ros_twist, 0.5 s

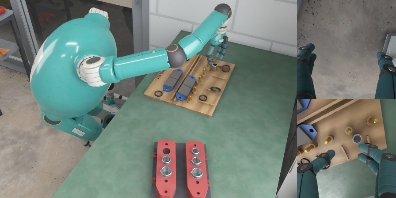R 633 -87 950, 0 0 -100, 76 64 0, 49, tips 0 -33 146, 12 33 147, -12 32 147. L 85 353 217, 0 0 -100, 0 -100 0, 126, tips 0 75 145, 12 -74 147, -12 -74 147. Base. Camera 242 -1273 1812, 5 73 -68, 100 -7 0

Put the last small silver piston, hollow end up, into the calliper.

right_twist: {linear: {x: 0.019, y: 0.043, z: -0.024}, angular: {x: 0.00, y: 0.00, z: 0.06}}
right_gripper: {position: 0.049}
right_thumb: {thumb_x: 0.000, thumb_y: 0.000, thumb_z: 0.000}
right_index: {index_x: 0.000, index_y: 0.000, index_z: 0.000}
right_middle: {middle_x: 0.000, middle_y: 0.000, middle_z: 0.000}
left_twist: {linear: {x: 0.000, y: 0.000, z: 0.000}, angular: {x: 0.00, y: 0.00, z: 0.00}}
left_gripper: {position: 0.126}
left_thumb: {thumb_x: 0.000, thumb_y: 0.000, thumb_z: 0.000}
left_index: {index_x: 0.000, index_y: 0.000, index_z: 0.000}
left_middle: {middle_x: 0.000, middle_y: 0.000, middle_z: 0.000}
cmd_vel: {linear: {x: 0.000, y: 0.000}, angular: {z: 0.000}}
